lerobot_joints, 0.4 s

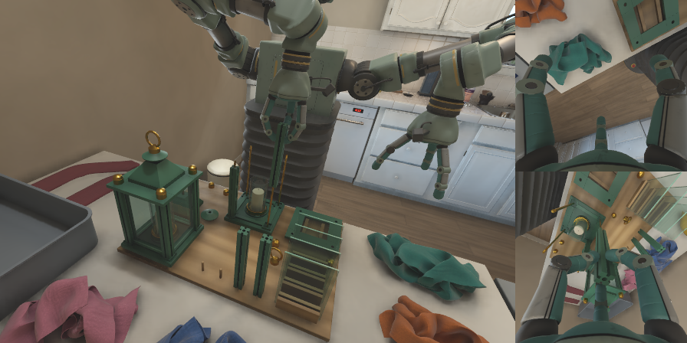R joints 120 4 -102 97 -92 95 -122, 416 60 314, 4 -2 -100, 100 1 4, 14, tips 0 -11 145, 14 8 145, -16 9 145. L joints -17 118 15 129 -95 84 -71, 336 374 262, 0 0 -100, 0 -100 0, 142, tips 0 82 147, 71 -41 147, -71 -41 147. Torso joints 392. Base. Camera 963 186 530, -83 -27 -50, -36 93 9
{"right_j1.pos": 119.9, "right_j2.pos": 3.8, "right_j3.pos": -101.7, "right_j4.pos": 96.9, "right_j5.pos": -92.1, "right_j6.pos": 94.7, "right_j7.pos": -121.7, "right_grip.pos": 10, "right_thumb_x.pos": 0.0, "right_thumb_y.pos": -11.2, "right_thumb_z.pos": 145.0, "right_index_x.pos": 13.9, "right_index_y.pos": 8.1, "right_index_z.pos": 145.2, "right_middle_x.pos": -15.7, "right_middle_y.pos": 8.8, "right_middle_z.pos": 145.4, "left_j1.pos": -16.6, "left_j2.pos": 118.2, "left_j3.pos": 15.5, "left_j4.pos": 128.8, "left_j5.pos": -94.5, "left_j6.pos": 84.3, "left_j7.pos": -70.9, "left_grip.pos": 100, "left_thumb_x.pos": 0.0, "left_thumb_y.pos": 82.0, "left_thumb_z.pos": 146.6, "left_index_x.pos": 71.1, "left_index_y.pos": -41.0, "left_index_z.pos": 146.5, "left_middle_x.pos": -71.1, "left_middle_y.pos": -41.0, "left_middle_z.pos": 146.5, "t1.pos": 392.2, "forward.pos": 0.0, "left.pos": 0.0, "turn_left.pos": 0.0}

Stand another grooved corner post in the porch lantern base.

{"right_j1.pos": 111.4, "right_j2.pos": 2.9, "right_j3.pos": -106.3, "right_j4.pos": 101.6, "right_j5.pos": -99.1, "right_j6.pos": 86.7, "right_j7.pos": -112.6, "right_grip.pos": 0, "right_thumb_x.pos": -2.0, "right_thumb_y.pos": -4.3, "right_thumb_z.pos": 141.5, "right_index_x.pos": -9.8, "right_index_y.pos": 3.0, "right_index_z.pos": 132.1, "right_middle_x.pos": 13.2, "right_middle_y.pos": 0.7, "right_middle_z.pos": 127.4, "left_j1.pos": -16.5, "left_j2.pos": 118.2, "left_j3.pos": 15.4, "left_j4.pos": 128.9, "left_j5.pos": -94.5, "left_j6.pos": 84.4, "left_j7.pos": -70.9, "left_grip.pos": 100, "left_thumb_x.pos": 0.0, "left_thumb_y.pos": 82.0, "left_thumb_z.pos": 146.6, "left_index_x.pos": 71.1, "left_index_y.pos": -41.0, "left_index_z.pos": 146.5, "left_middle_x.pos": -71.1, "left_middle_y.pos": -41.0, "left_middle_z.pos": 146.5, "t1.pos": 392.2, "forward.pos": 0.0, "left.pos": 0.1, "turn_left.pos": 0.0}
